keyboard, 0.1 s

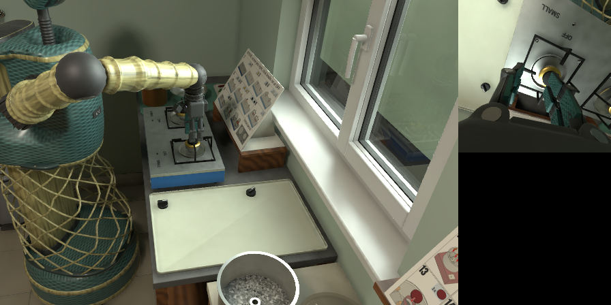R -89 805 1279, 0 100 1, -34 0 94, 48. Base. Camera 1006, 3 57 82, 100 -5 0

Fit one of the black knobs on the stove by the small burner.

> d24 f6 s12 q3
